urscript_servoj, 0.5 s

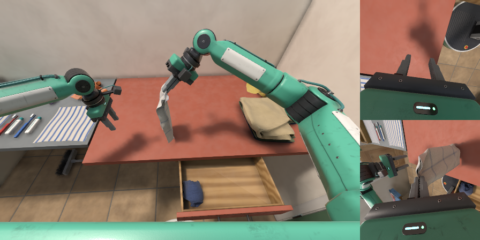R joints 79 22 -67 89 107 -76 50, 593 54 1107, -17 65 -74, 17 -72 -67, 2. L joints 93 61 -98 112 95 -75 -37, 537 283 975, 2 -18 -98, -100 -6 -1, 46. Torso joints 655. Base. Head 0 48. Camera 135 1 1444, 67 0 -75, 0 -100 0
servoj([1.3828, 0.3915, -1.1711, 1.5447, 1.8634, -1.3252, 0.8669]) # right
rq_move(250) # right
servoj([1.6190, 1.0684, -1.7175, 1.9539, 1.6515, -1.3147, -0.6473]) # left
rq_move(149) # left
set_torso([0.655])
set_base([0.000, 0.000, 0.0000])
set_head([-0.0014, 0.8387])

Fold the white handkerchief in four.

servoj([1.3639, 0.3440, -1.1593, 1.4610, 1.8707, -1.3124, 0.8002]) # right
rq_move(255) # right
set_base([0.000, 0.000, -0.0004])
set_head([-0.0027, 0.8387])
